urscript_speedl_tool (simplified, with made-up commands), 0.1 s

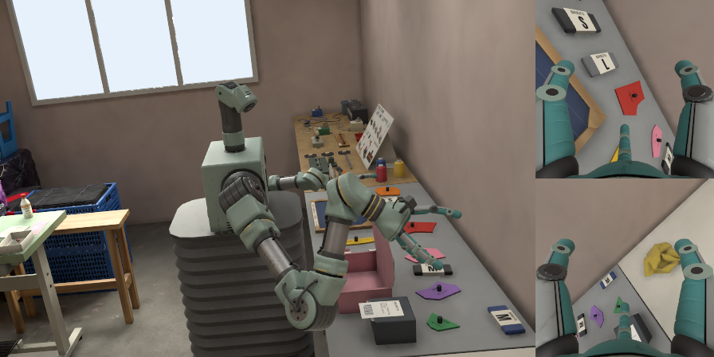R 322 570 1086, 81 55 -23, -59 75 -31, 142, tips 0 -82 147, 71 41 147, -71 41 147. L 315 802 2035, 88 43 21, 44 -90 -3, 142, tips 0 82 147, 71 -41 147, -71 -41 147. Base. Camera 934, -3 32 95, 99 11 0

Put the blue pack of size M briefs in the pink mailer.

right: speedl(in_tool([-0.155, -0.012, 0.154, 0.02, -0.14, 0.18]), a=5)
right: rq_move(0)
right: set_thumb([0.000, 0.000, 0.000])
right: set_index([0.000, 0.000, 0.000])
right: set_middle([0.000, 0.000, 0.000])
left: speedl(in_tool([0.000, 0.000, 0.000, 0.00, 0.00, 0.00]), a=5)
left: rq_move(0)
left: set_thumb([0.000, 0.000, 0.000])
left: set_index([0.000, 0.000, 0.000])
left: set_middle([0.000, 0.000, 0.000])
set_base([0.000, 0.000, 0.00])
